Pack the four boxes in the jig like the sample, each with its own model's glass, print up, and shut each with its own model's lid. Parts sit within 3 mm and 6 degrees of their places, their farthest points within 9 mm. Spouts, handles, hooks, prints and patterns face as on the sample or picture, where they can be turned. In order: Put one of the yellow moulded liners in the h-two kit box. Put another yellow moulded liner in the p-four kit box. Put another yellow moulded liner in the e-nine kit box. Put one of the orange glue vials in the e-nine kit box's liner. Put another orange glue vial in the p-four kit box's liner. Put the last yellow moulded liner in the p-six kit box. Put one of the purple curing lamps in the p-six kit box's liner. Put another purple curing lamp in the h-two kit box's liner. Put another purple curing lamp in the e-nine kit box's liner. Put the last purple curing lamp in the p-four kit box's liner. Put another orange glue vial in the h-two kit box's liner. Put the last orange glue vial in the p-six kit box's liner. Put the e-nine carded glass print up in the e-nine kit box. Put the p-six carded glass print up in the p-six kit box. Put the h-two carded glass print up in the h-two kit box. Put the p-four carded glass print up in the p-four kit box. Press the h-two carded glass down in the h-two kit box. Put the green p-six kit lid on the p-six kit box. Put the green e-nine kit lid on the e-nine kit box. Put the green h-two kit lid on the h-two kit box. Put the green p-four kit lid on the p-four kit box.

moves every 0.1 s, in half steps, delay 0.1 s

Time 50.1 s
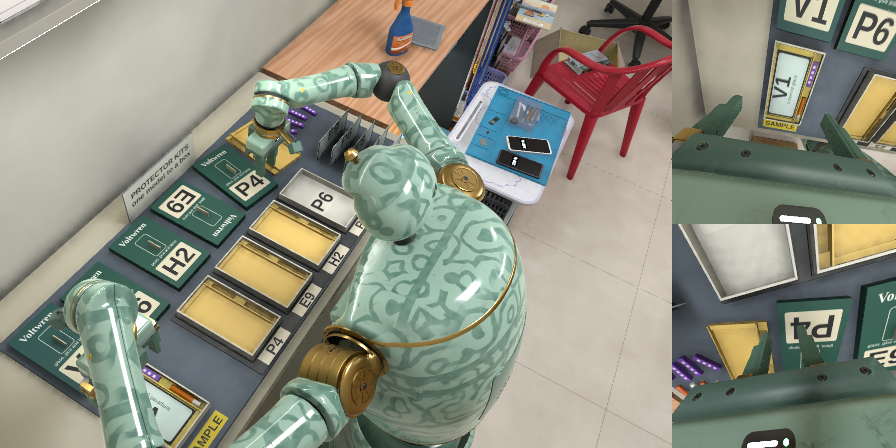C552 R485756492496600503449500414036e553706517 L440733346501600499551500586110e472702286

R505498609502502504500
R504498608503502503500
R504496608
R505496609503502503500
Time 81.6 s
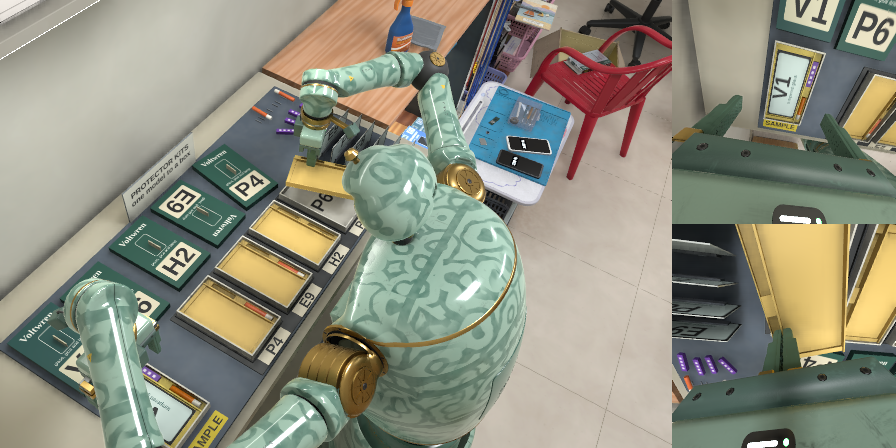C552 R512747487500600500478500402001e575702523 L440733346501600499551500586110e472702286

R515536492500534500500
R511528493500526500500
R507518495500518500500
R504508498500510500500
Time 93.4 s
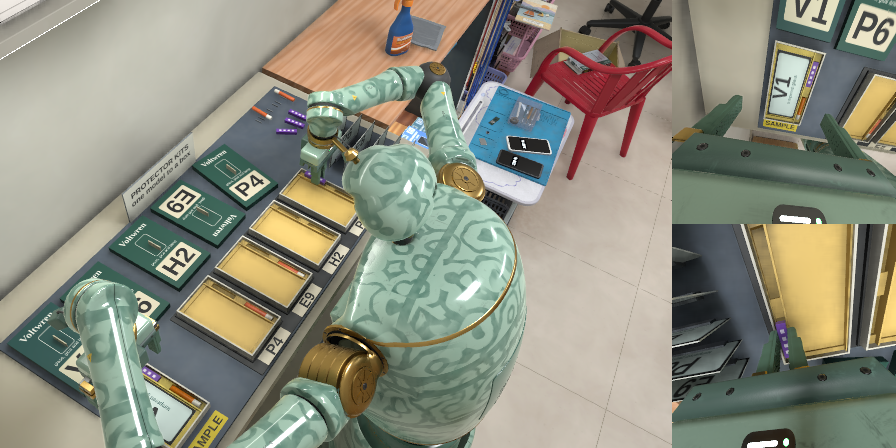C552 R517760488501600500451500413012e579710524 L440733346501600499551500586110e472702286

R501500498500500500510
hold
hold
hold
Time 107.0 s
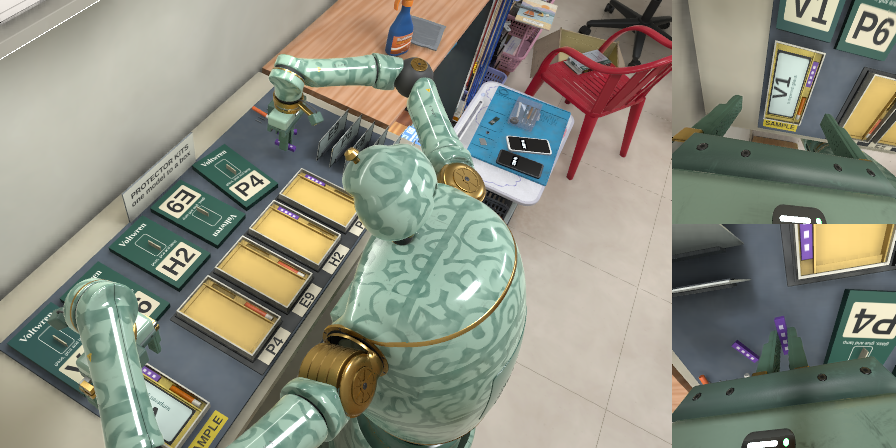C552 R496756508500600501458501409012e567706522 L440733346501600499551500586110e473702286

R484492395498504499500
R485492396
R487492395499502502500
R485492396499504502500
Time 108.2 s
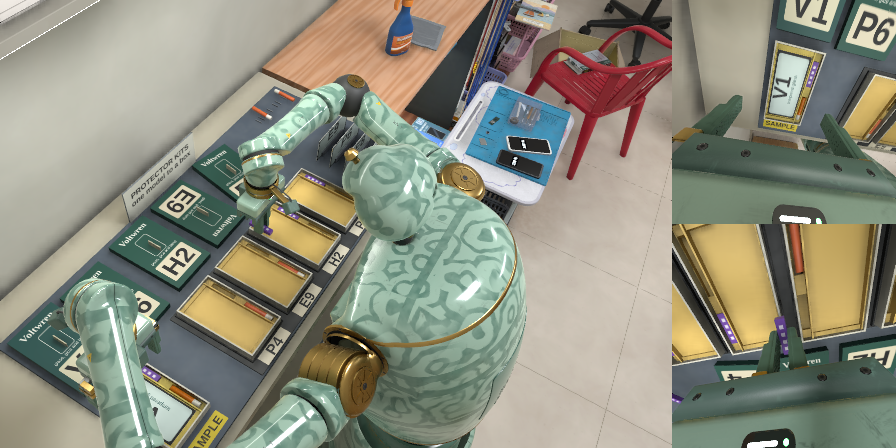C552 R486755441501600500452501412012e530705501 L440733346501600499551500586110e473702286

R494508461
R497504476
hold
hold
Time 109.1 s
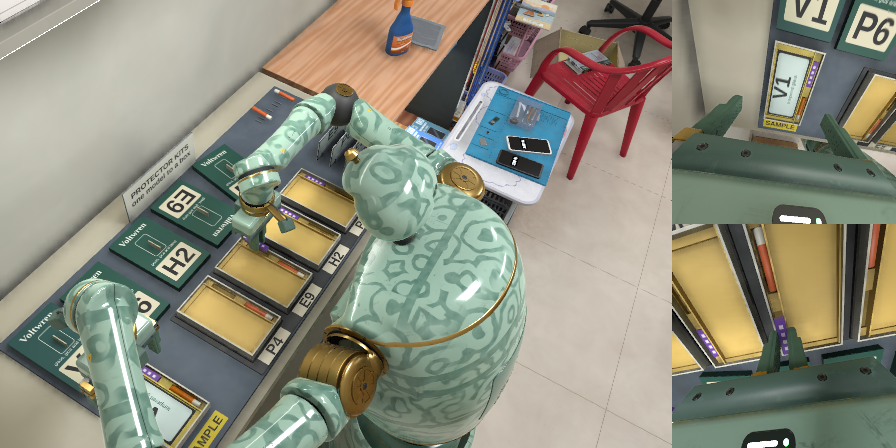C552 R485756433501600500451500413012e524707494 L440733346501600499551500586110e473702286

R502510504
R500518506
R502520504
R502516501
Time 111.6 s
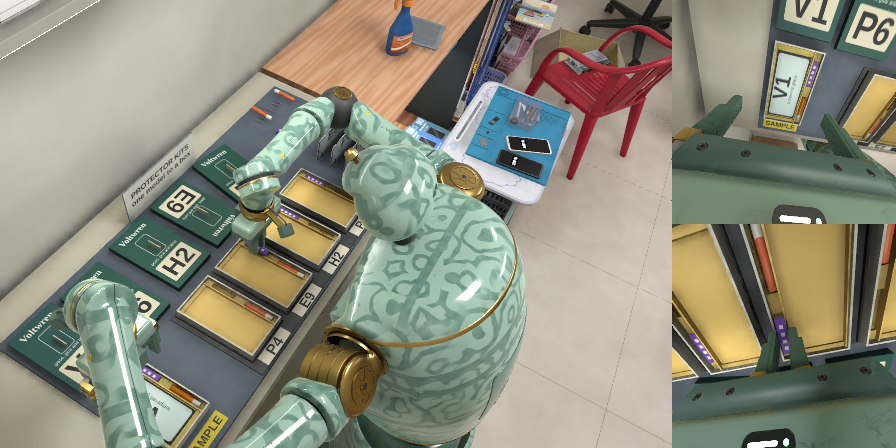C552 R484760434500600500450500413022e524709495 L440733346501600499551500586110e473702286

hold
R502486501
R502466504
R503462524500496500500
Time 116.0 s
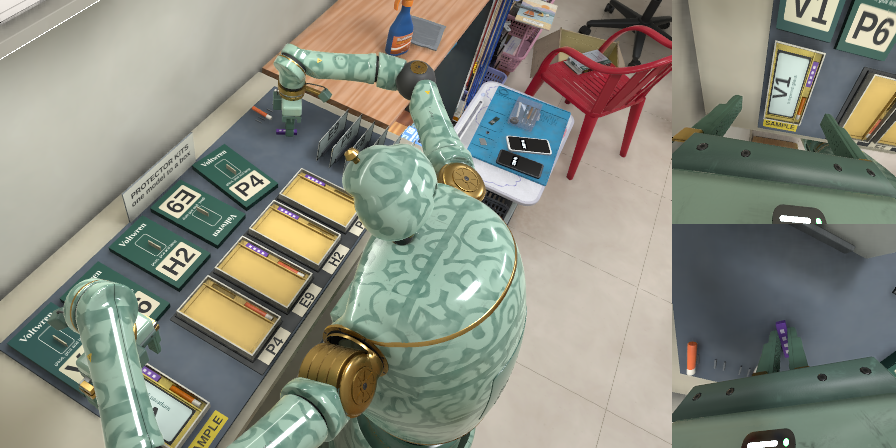C552 R498766533500600500508500400012e569709523 L440733346501600499551500586110e473702286

R498454487500502500500
R490458453500506500500
R484474416500512500500
R480484397500514500500
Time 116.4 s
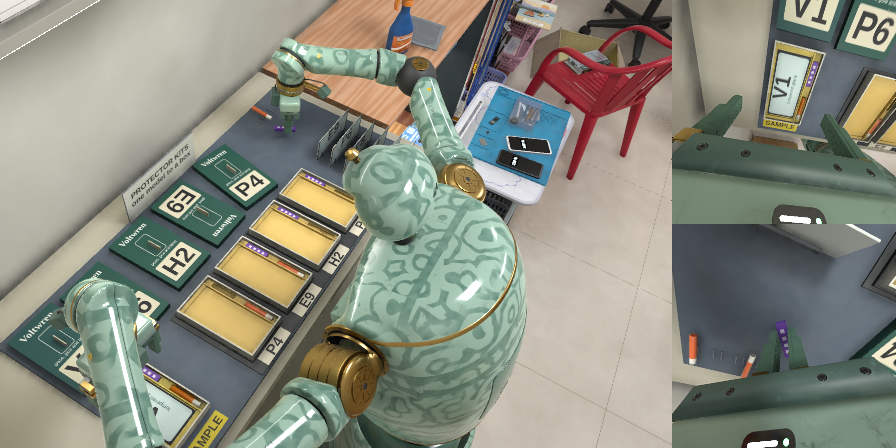C552 R496758526500600500504500400012e569705522 L441732346501600499551500586110e473702286

R478490393498514499500
R478492390498514499500
R476492388497514500500
R478492390499514502500
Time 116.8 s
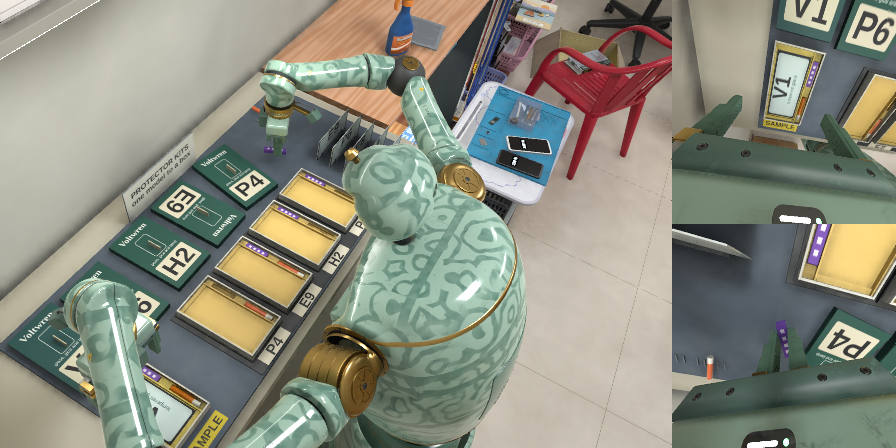C552 R491756502501600501493501400012e562704520 L440733346501600499551500586110e473702286

R479492391499514502500
R479492391497514500500
R478492390498514499500
R477494391500514500500
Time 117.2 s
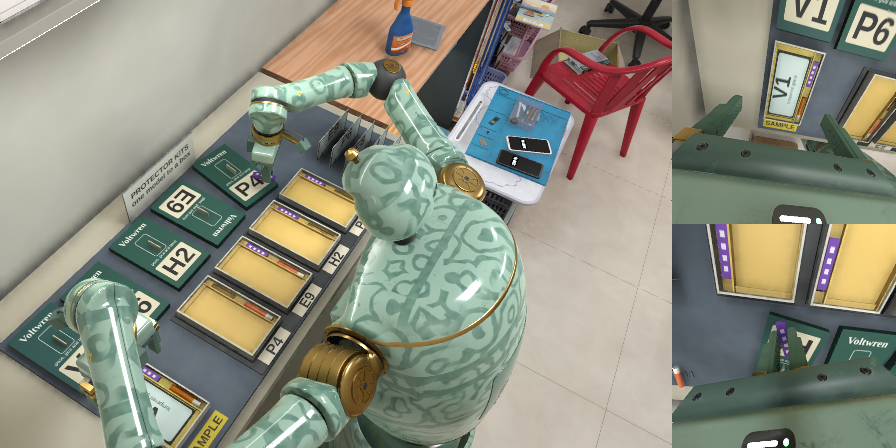C552 R486755479501600500482500402012e550704515 L440733346501600499551500586110e472702286

R477496391499514502500
R479494391497514500500
R479494391497514500500
R477494391499516502500
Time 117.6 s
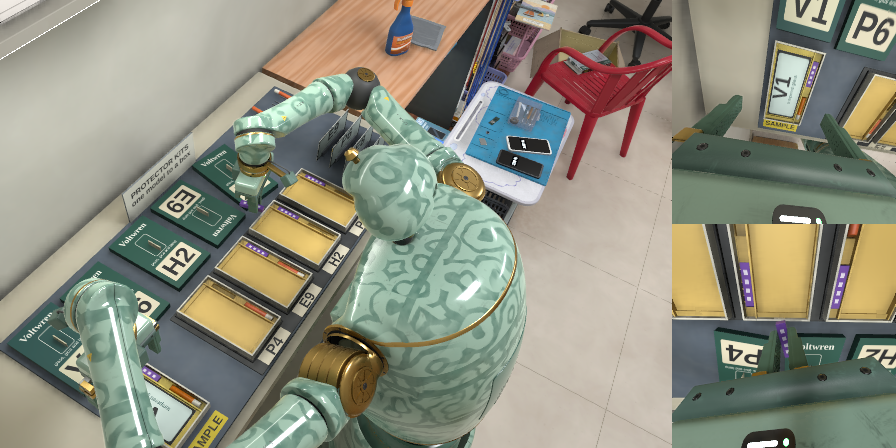C552 R481754455501600500472500404012e535704505 L440733346501600499551500586110e472702286

R477494391500516500500
R479494391500516500500
R479496391499516502500
R478502395499514502500
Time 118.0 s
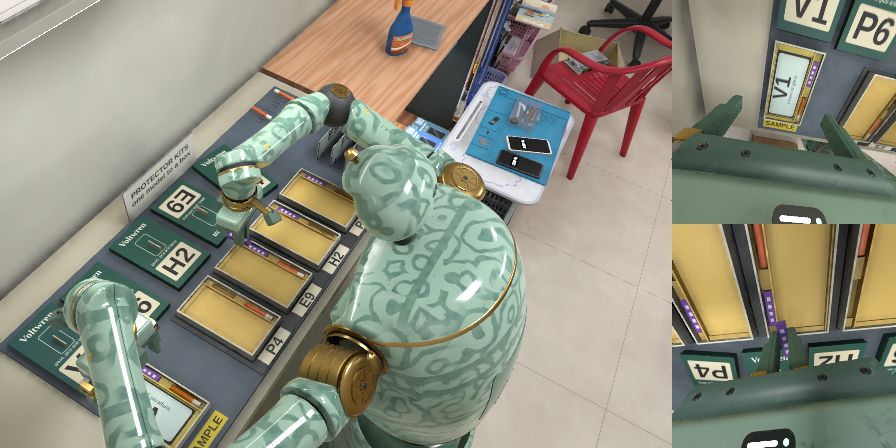C552 R476753430501600501460501408012e521703489 L440733346501600499551500586110e472702286

R479508404499510502500
R482512419499508502500
R486512436499508502500
R491508458499506502500
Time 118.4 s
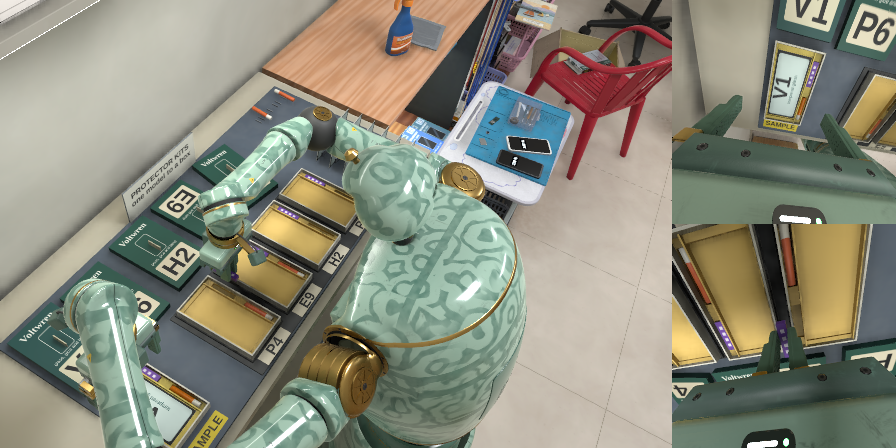C552 R472755411501600500453501412012e512705472 L440733346501600499551500586110e472702286

R495506475
R499502489
R500500497
hold
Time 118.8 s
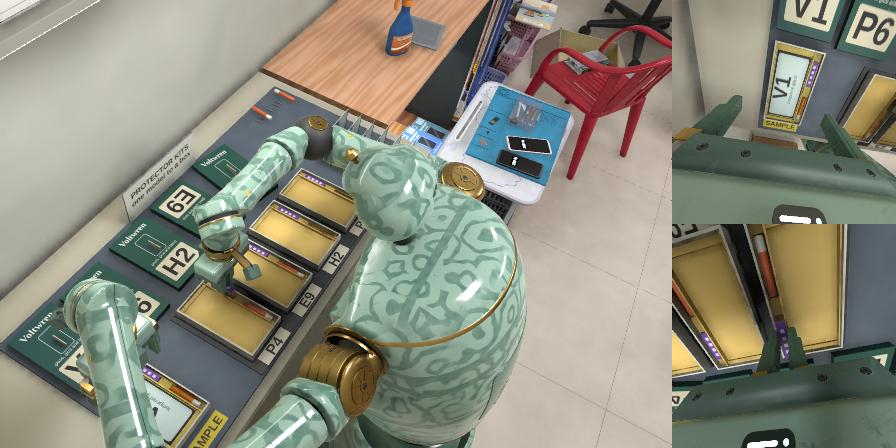C552 R470756406500600500451500413012e510706466 L440733346501600499551500586110e473702286

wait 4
R502510504500502500500
R505520507
R503520505
R502514501
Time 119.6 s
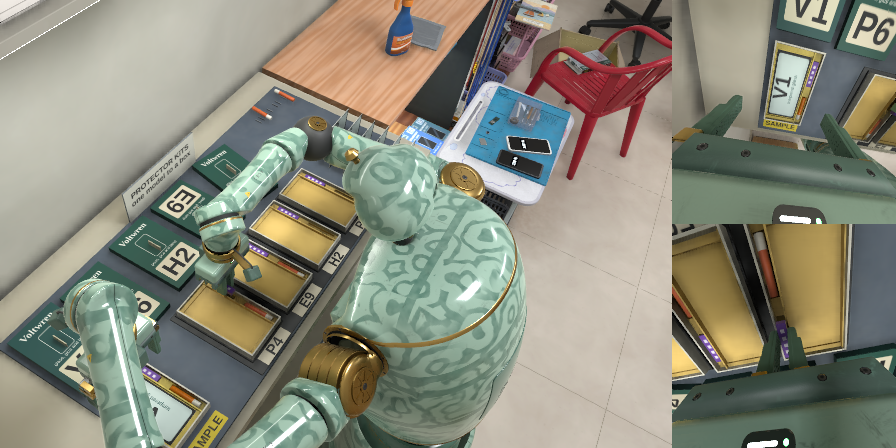C552 R471758407501600500451500413012e510708467 L440733346501600499551500586110e473702286

R500508497
hold
hold
hold
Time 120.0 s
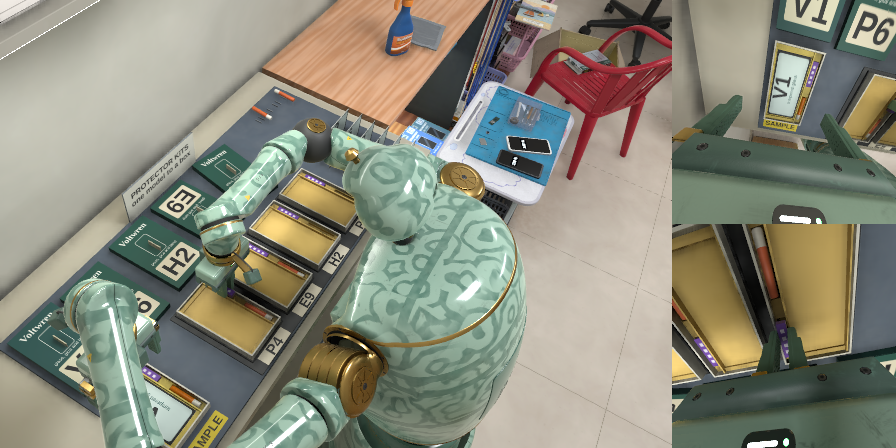C552 R471760407500600500450500413012e510709467 L440733346501600499551500586110e473702286

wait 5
R501500498502500501510
hold
R500500500500500500500
hold
R500488500
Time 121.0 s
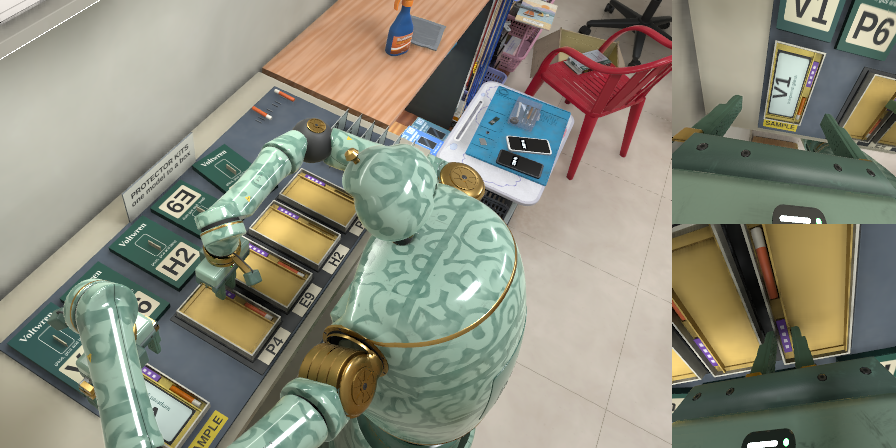C552 R471761406500600500450500413022e510709467 L440733346501600499551500586110e473702286

R500466500
R503442500
R503426500
R500428500
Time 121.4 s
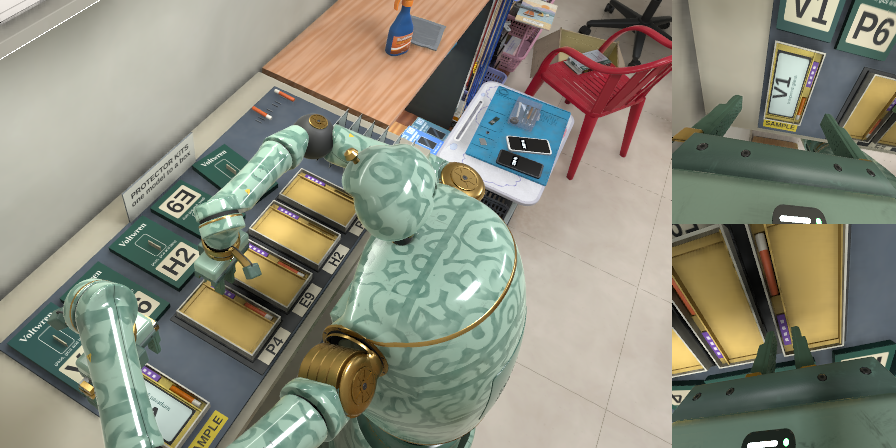C552 R471754406500600500450500413022e511704466 L440733346501600499551500586110e473702286

R500444500
R500466500
R501484498
hold
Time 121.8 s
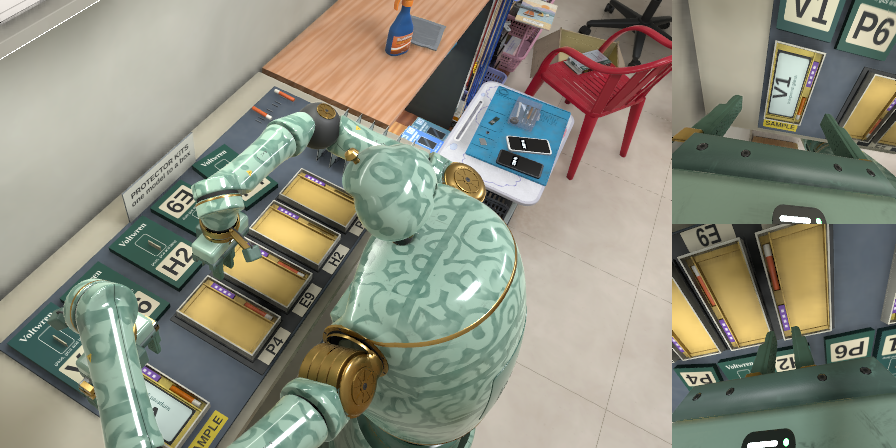C552 R470742406500600500450500413022e512696465 L440733346501600499551500586110e473702286

R503500500
hold
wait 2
B500499500
B500493500
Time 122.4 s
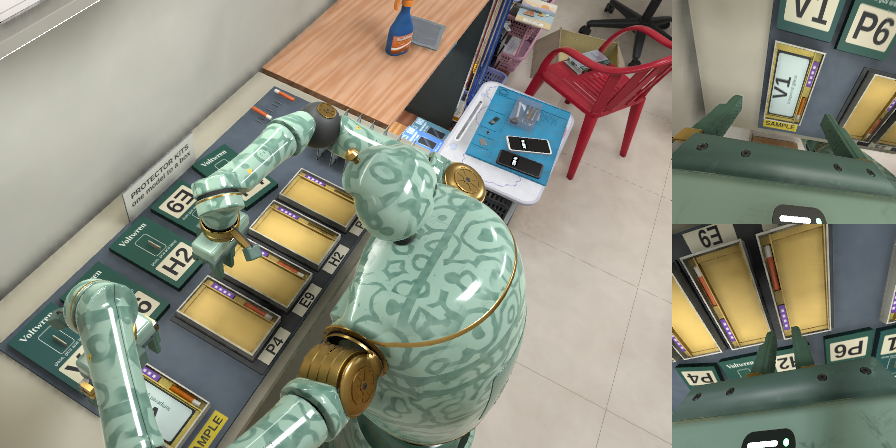C552 R471741406500600500450500413022e512696465 L440733346501600499551500586110e473702286

B499481500
B499468500
B499456500
B499447500
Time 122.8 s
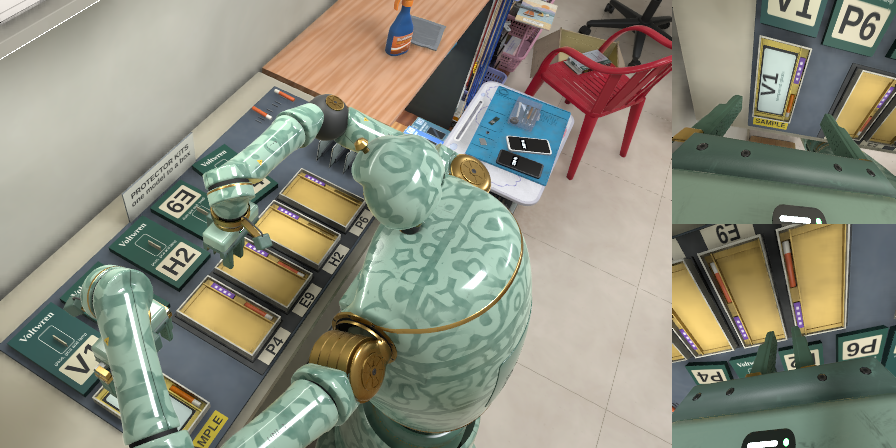C552 R476741415500600500450500413022e517696471 L446733354501600500551500586110e477702293

B498442500
R502498501 B498440500
B498440500
B499444500
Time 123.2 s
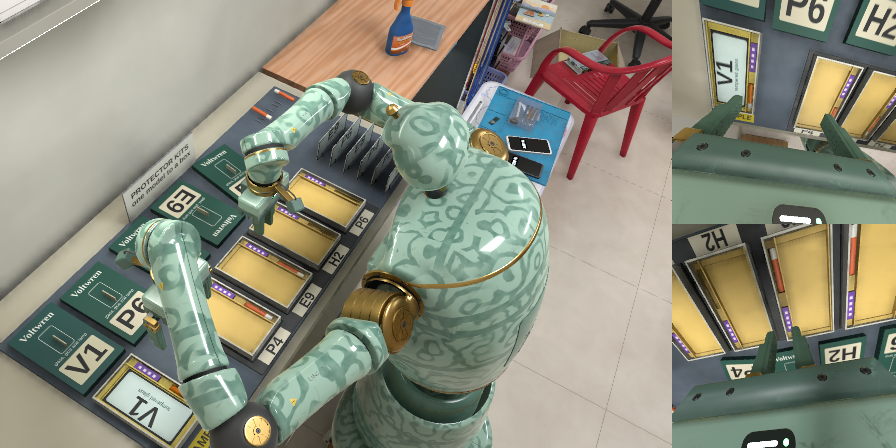C552 R490741437500600500450500413022e530696492 L460733376501600499551500586110e490702314

B499452500
B499462500
B499474500
B500487500
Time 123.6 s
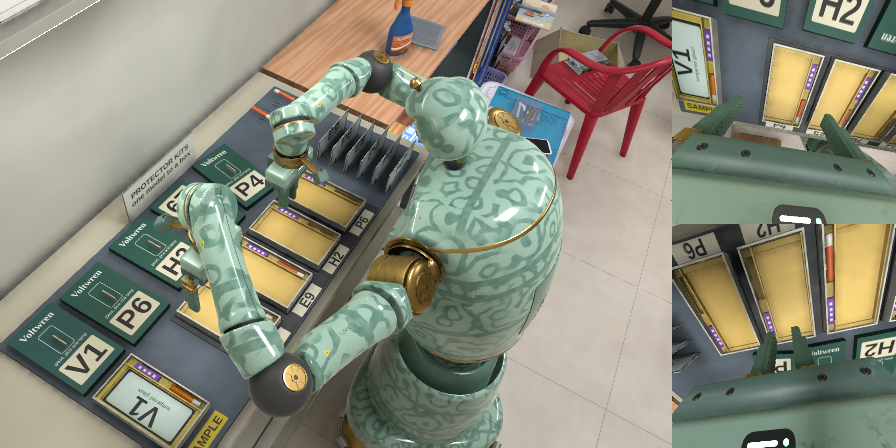C552 R500741454500600500450500413022e541696511 L470732393501600499551500586110e501702332

hold
hold
hold
hold
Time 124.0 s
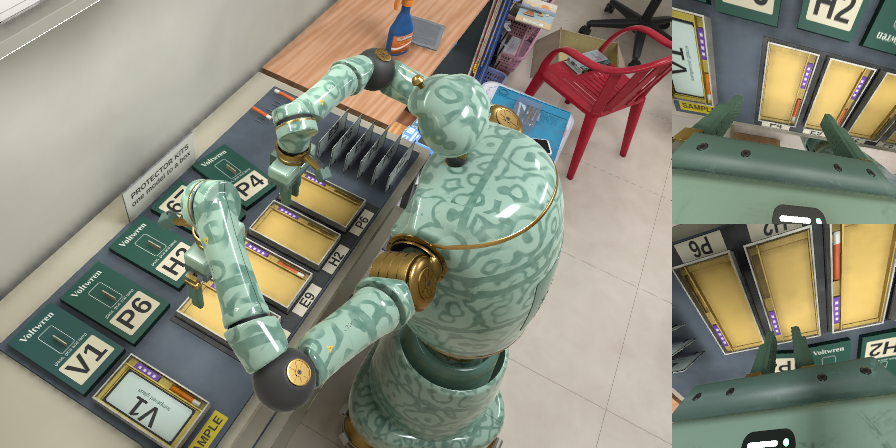C552 R501741455500600500450500413022e543696513 L470733394501600499551500586110e503702335

hold
hold
R499502523500500500514
R498506548
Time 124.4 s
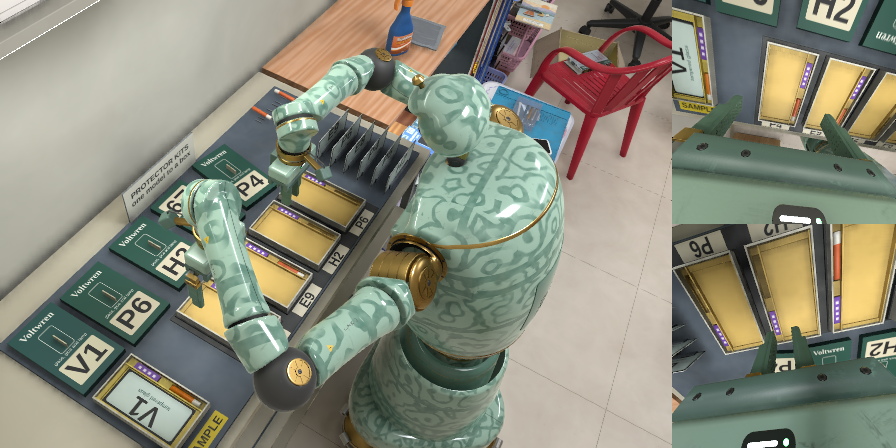C552 R501741456500600500451500413022e543696513 L471733394501600499551500586110e503702335

R495510574500502500500
R494512591
R494512600
R495512603
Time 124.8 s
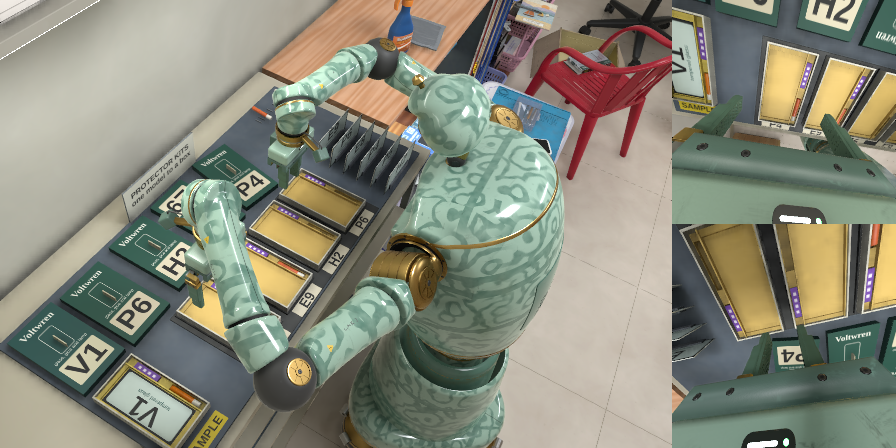C552 R499744473500600500450500414036e546697525 L471733394501600499551500586110e503702335

R492512603500502500500
R492512603
R495514603
R495514603503502500500
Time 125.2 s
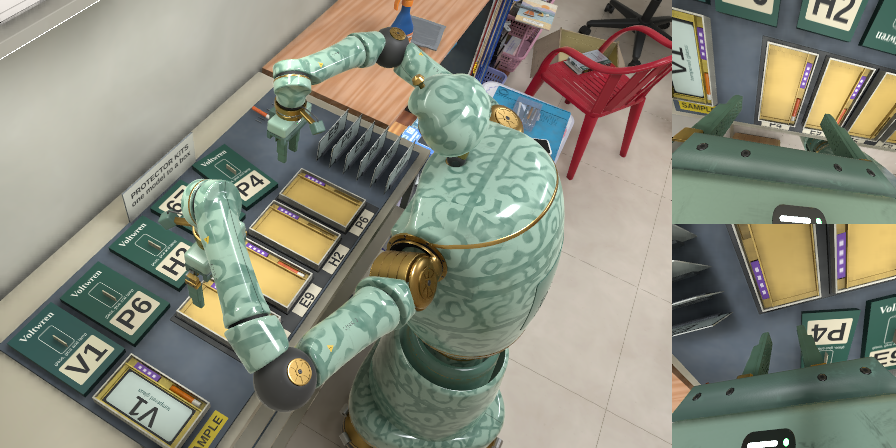C552 R498747496500600499449499414036e553699539 L471733394501600499551500586110e503702335

R492512603
R492512603
R493512604
R495514603500502500500
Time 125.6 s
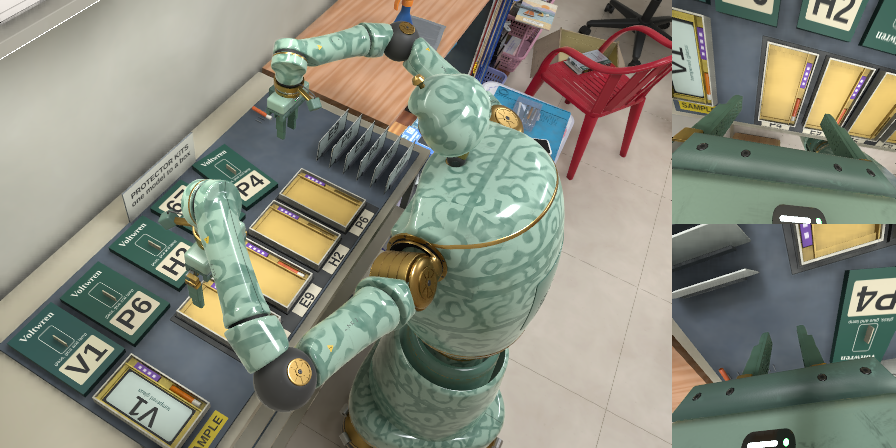C552 R496750519500600500448500414036e560700548 L471733394501600499551500586110e503702335

R493512601
R492512603502502501500
R492514603
R493516601502502501500
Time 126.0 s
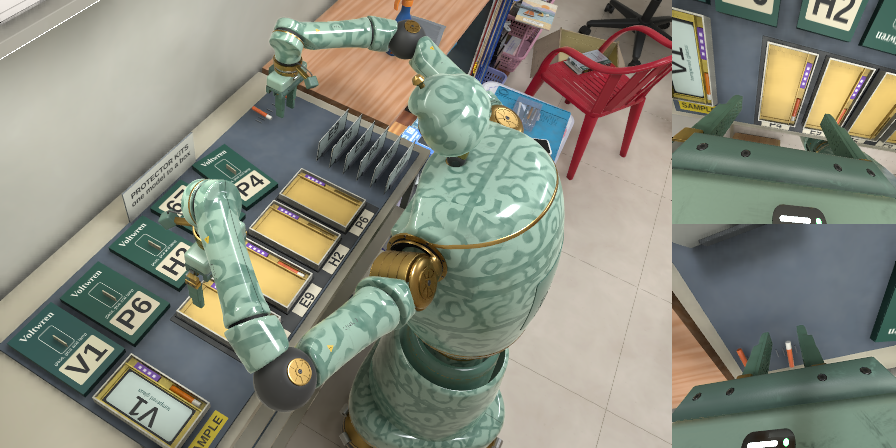C552 R494753541500600499447500415036e565702553 L471733394501600499551500586110e503702335

R494516597
R495514590
R495512574
R496510557503502500500
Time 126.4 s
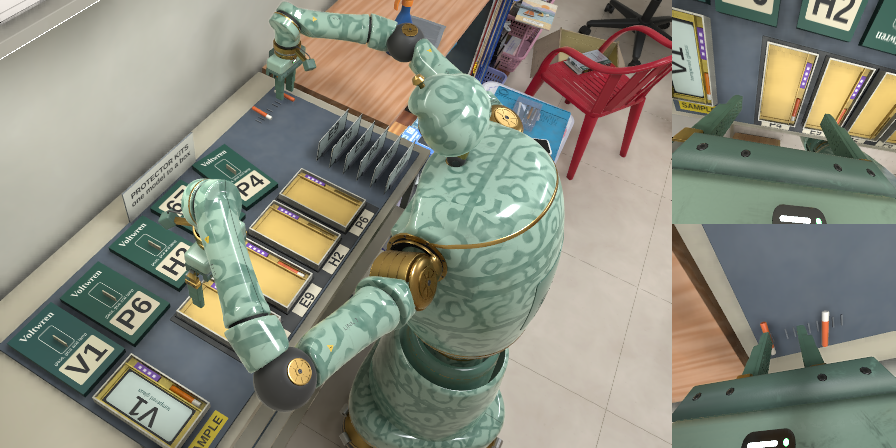C552 R493756562500600499446499416036e565704554 L471733395501600499551500586110e503702335

R497508537
R499504523
R498500512
hold
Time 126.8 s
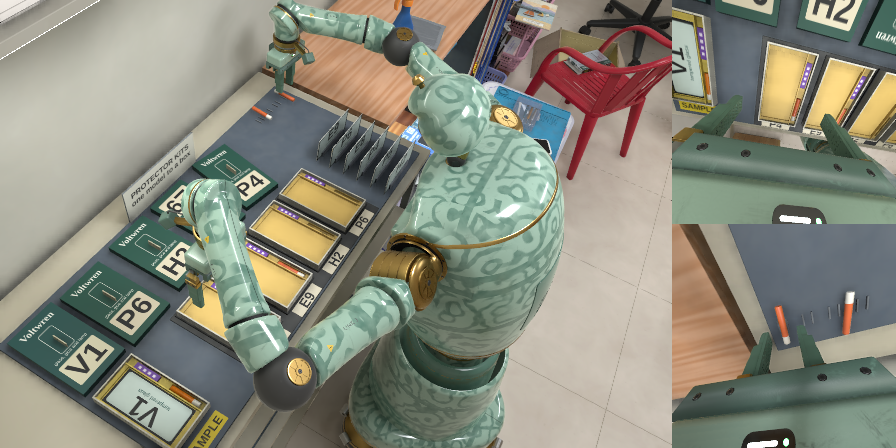C552 R492758570500600500446500416036e563706552 L471733395501600499551500586110e503702335

hold
hold
hold
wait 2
R513508490500500500485
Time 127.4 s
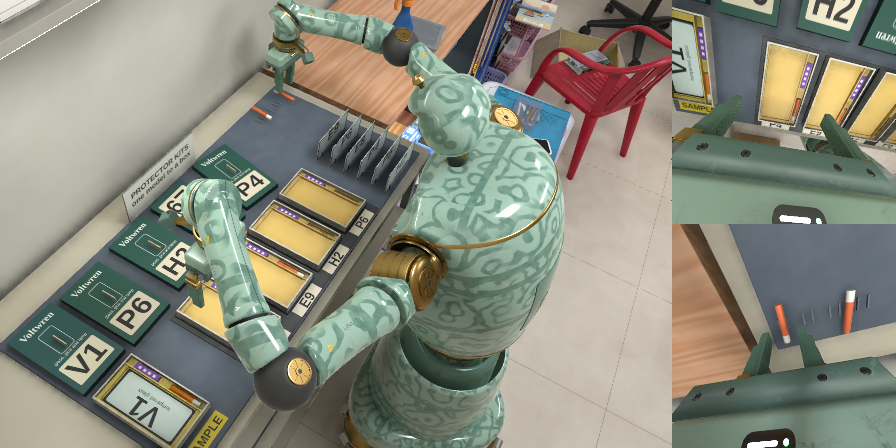C552 R492758570500600500446500416036e562706552 L471733395501600499551500586110e503702335

R524516484
R529518485
R524516487
R513522490
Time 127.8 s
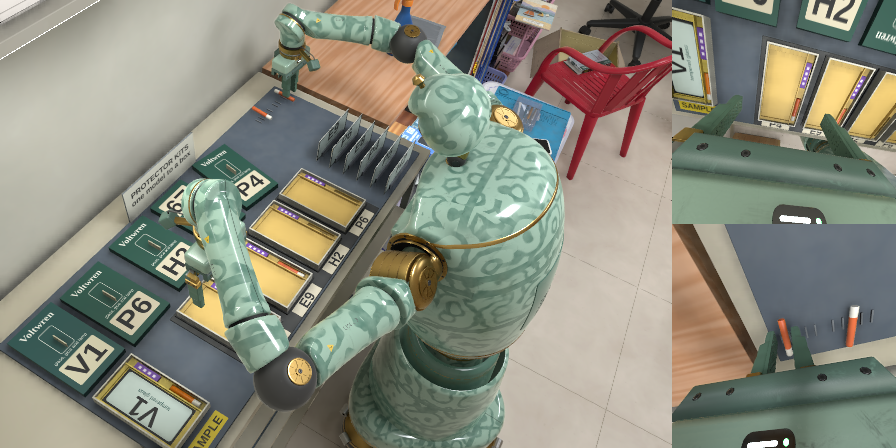C552 R497761567500600501446500416021e568707557 L471733395501600499551500586110e503702335

R505528497
R501520498
hold
hold
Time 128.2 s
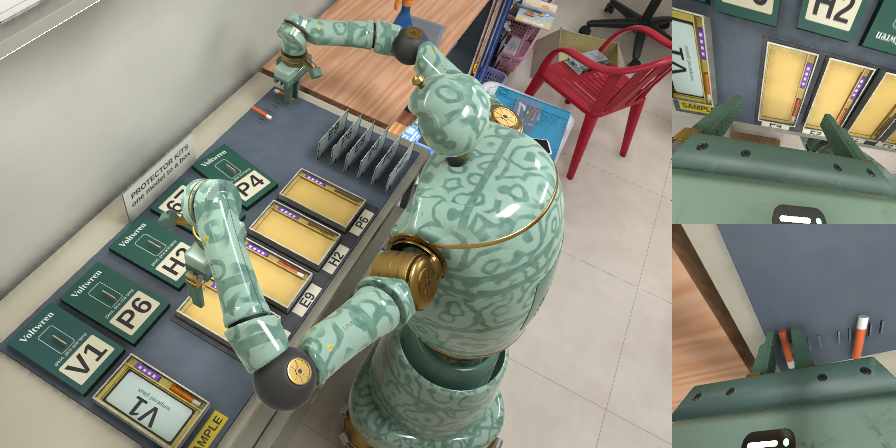C552 R498766566500600500446500416021e570710558 L471733395501600499551500586110e503702335

R501498498499500502486
hold
hold
R500498500
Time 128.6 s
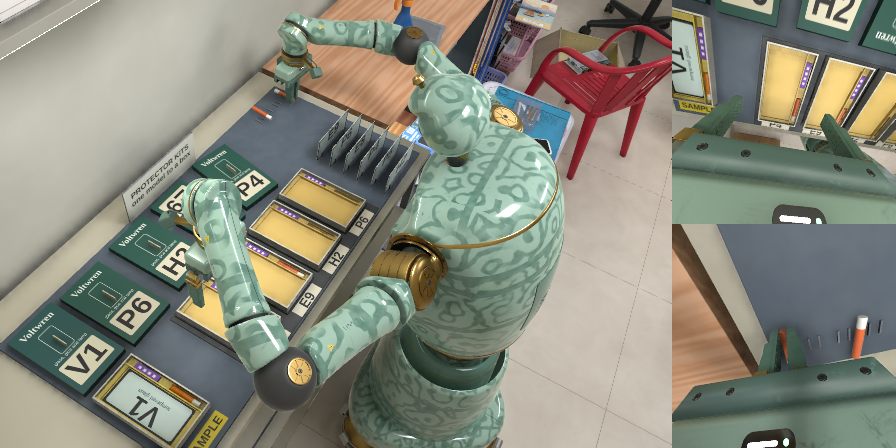C552 R498766566500600500446500416009e570710559 L471733395501600499551500586110e503702335

R500494500500500500497
R501476498
R501460496500498500500
R503462487500492500500
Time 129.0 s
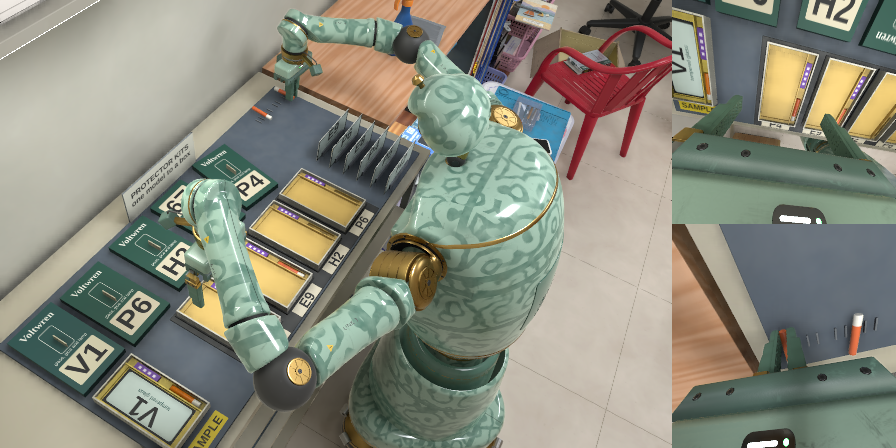C552 R498763566500600500446500416009e570709559 L471733395501600499551500586110e503702335

R505476478500484500500
R506486468500472500500
R507492461500466500500
R507494454500462500500
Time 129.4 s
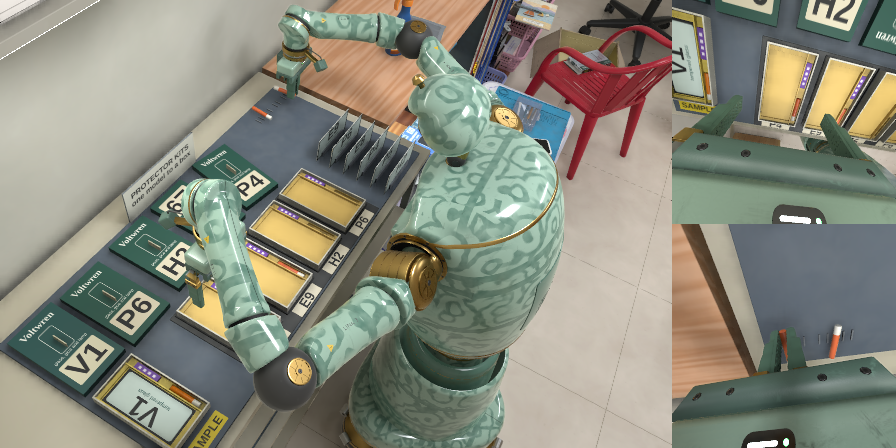C552 R498758561500600500460500408009e571705558 L471733395501600499551500586110e503702335

R509496452500462500500
R509496452500462500500
R509496452500462500500
R509494452498462499500
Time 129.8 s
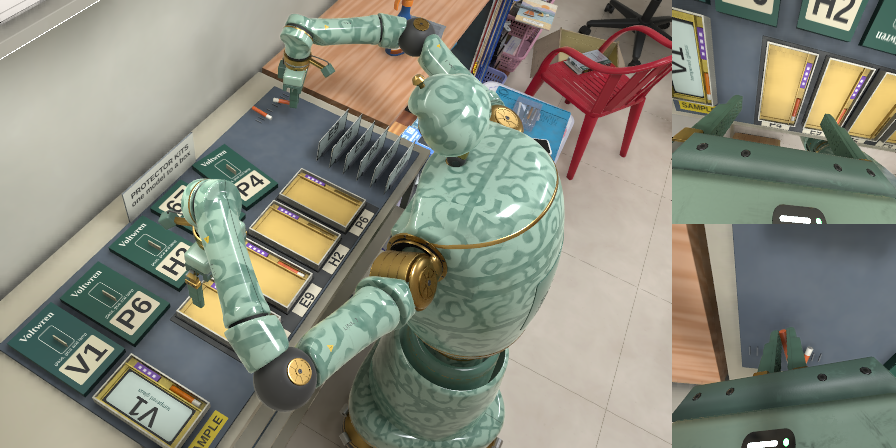C552 R500757550500600500488500401009e572703559 L471733395501600499551500586110e503702335

R507494454498462499500
R507496454500462500500
R509496452500462500500
R509496452499462502500
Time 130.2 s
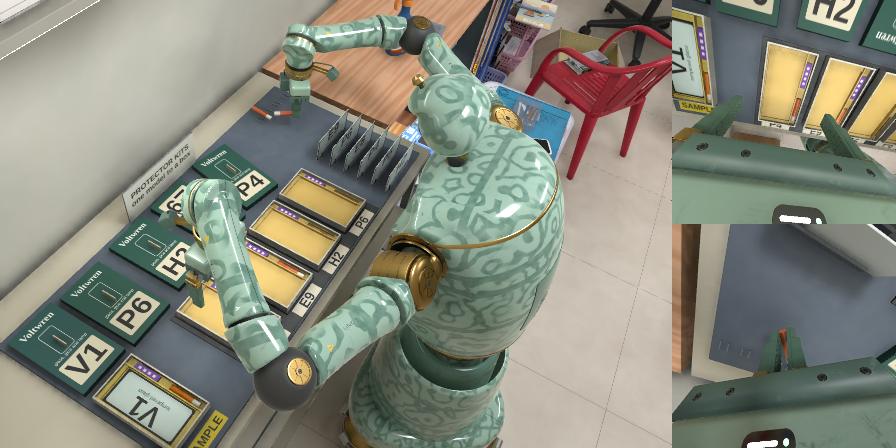C552 R502757540500600500518500402009e572702558 L471733395501600499551500586110e503702335

R509496452499462502500
R509496452500462500500
R509496452498462499500
R507496454498462499500e488504493
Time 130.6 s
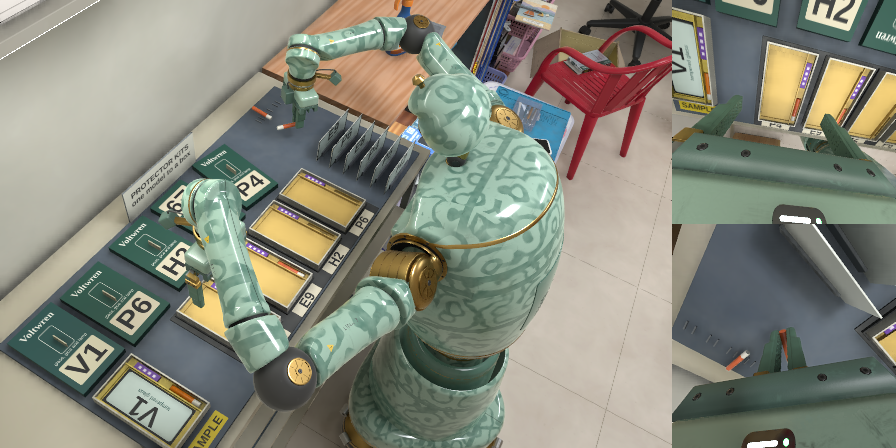C552 R503756530500600500546500411009e571700557 L471733395501600499551500586110e503702335

R507494454500462500500e489498491
R509496452500464500500e486496488
R509496452500462500500
R507496454500462500500
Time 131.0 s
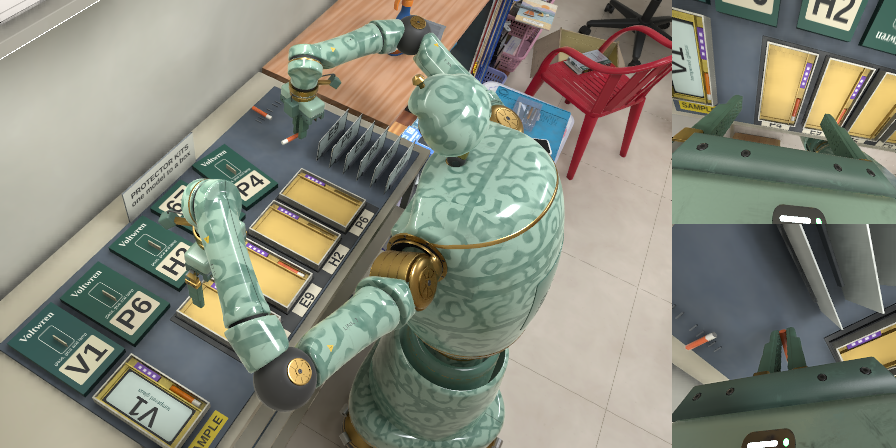C552 R505755519500600500569500428009e568700555 L471733394501600499551500586110e503702335

R509494452500462500500
R509494452499462502500
R509496452499462502500
R509496452500462500500
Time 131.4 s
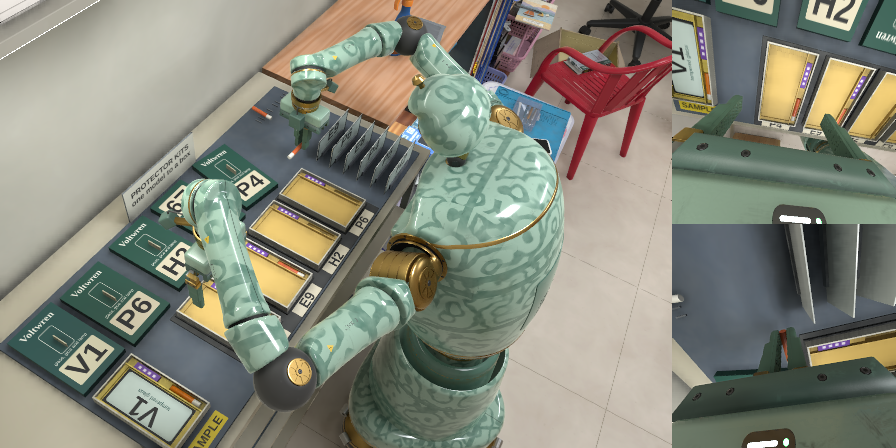C552 R506755509500600500587500451009e565698552 L471733394501600499551500586110e503702335

R507496454498464499500
R506496455498464499500
R506496458500462500500
R507496461500462500500
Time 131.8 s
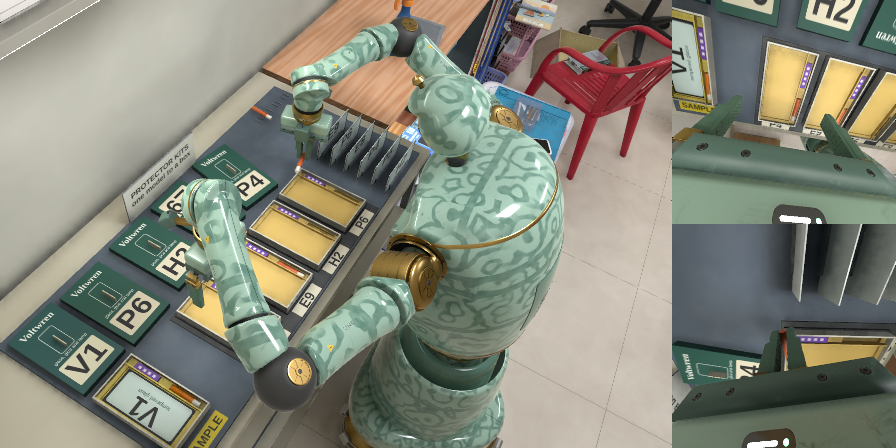C552 R508754499500600500598500478009e562697548 L471733395501600499551500586110e503702335

R508496462499462502500
R509496455499464502500
R510496448500466500500
R508494447500464500500
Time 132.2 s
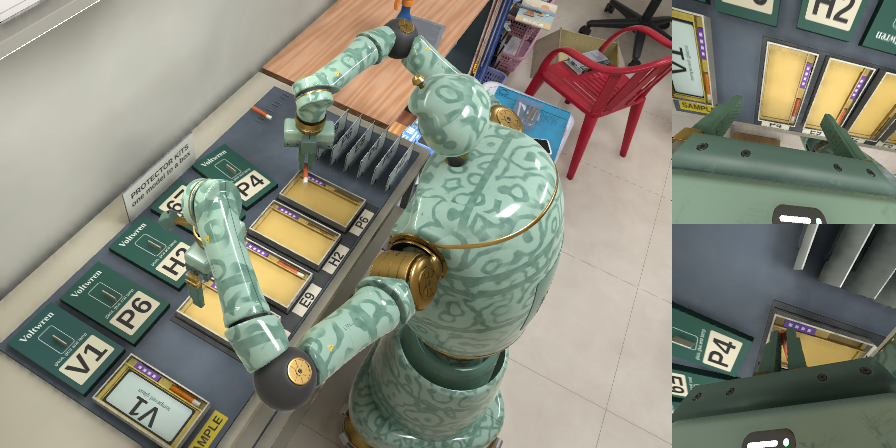C552 R509753490500600500600500506009e558696544 L471733395501600499551500586110e503702335

R510496448500462500500
R510498451500462500500
R509498452500462500500
R507498454499462502500
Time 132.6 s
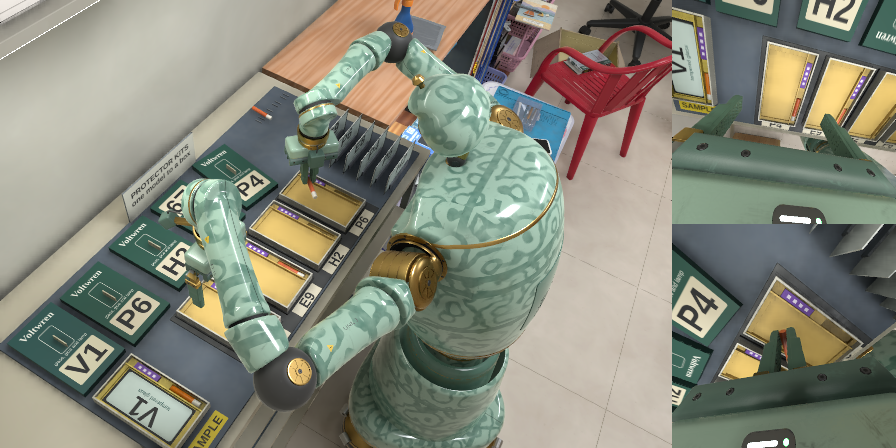C552 R511753479500600500594500535009e554694537 L471733395501600499551500586110e503702335

R507500454499462502500
R509502452500462500500
R509504452500464500500
R509506452500462500500
